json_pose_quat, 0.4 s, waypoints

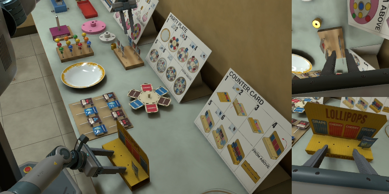R 558 -96 50, 60 54 -60, 67 -74 0, 86. L 443 753 139, 23 -36 -91, 84 54 0, 30. Base. Camera 814 -899 1091, -13 75 -65, 99 16 -1
{"right": {"position": [0.558, -0.096, 0.050], "rotation": [0.161, -0.834, -0.320, -0.420], "gripper": 0.086}, "left": {"position": [0.443, 0.753, 0.139], "rotation": [0.190, 0.470, 0.856, -0.103], "gripper": 0.030}, "base": [0.000, 0.000, 0.000]}

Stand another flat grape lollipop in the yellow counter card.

{"right": {"position": [0.558, -0.097, 0.046], "rotation": [0.158, -0.836, -0.320, -0.416]}, "left": {"position": [0.445, 0.752, 0.079], "rotation": [0.191, 0.467, 0.857, -0.103]}}
